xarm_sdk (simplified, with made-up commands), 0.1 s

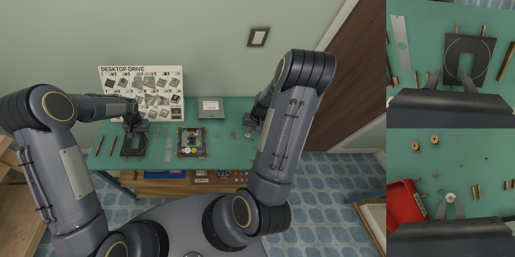R 417 -424 40, 0 0 -100, 42 91 0, 16. L 527 122 48, 2 0 -100, 25 97 0, 51. Base. Head -15 54. Camera 44 -20 722, 56 -15 -82, -26 -97 0
right.set_servo_cartesian([416.7, -423.5, 39.8, 179.8, -0.2, 155.3])
right.set_gripper_position(125)
left.set_servo_cartesian([526.6, 121.5, 47.6, 179.9, 1.0, 165.4])
left.set_gripper_position(392)
base.move(0.0, 0.0, 0.0)
head.move(-14.8, 54.5)

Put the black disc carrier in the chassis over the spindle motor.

left.set_servo_cartesian([526.7, 122.2, 44.5, 179.9, 1.2, 165.4])
